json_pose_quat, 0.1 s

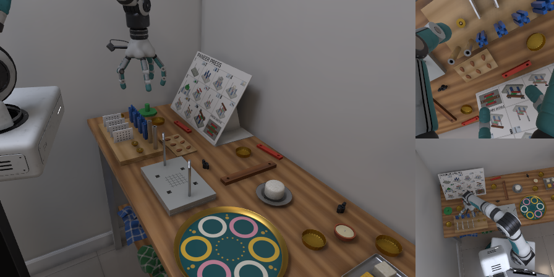R 396 411 1066, 0 0 -100, 92 39 0, 124, tips 0 -72 147, 113 -36 129, 40 56 147, -40 56 147, -113 -36 129. Base. Camera 340 -638 1416, 24 84 -49, 96 -26 3
{"arm": {"position": [0.396, 0.411, 1.066], "rotation": [0.001, -0.551, -0.834, -0.001], "gripper": 0.124, "thumb": [0.000, -0.072, 0.147], "index": [0.113, -0.036, 0.129], "middle": [0.040, 0.056, 0.147], "ring": [-0.040, 0.056, 0.147], "little": [-0.113, -0.036, 0.129]}, "base": [0.000, 0.000, 0.000]}

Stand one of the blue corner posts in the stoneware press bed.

{"arm": {"position": [0.395, 0.407, 1.061], "rotation": [0.000, -0.601, -0.799, 0.000], "gripper": 0.107, "thumb": [0.000, -0.065, 0.147], "middle": [0.034, 0.047, 0.147], "ring": [-0.034, 0.047, 0.147]}}
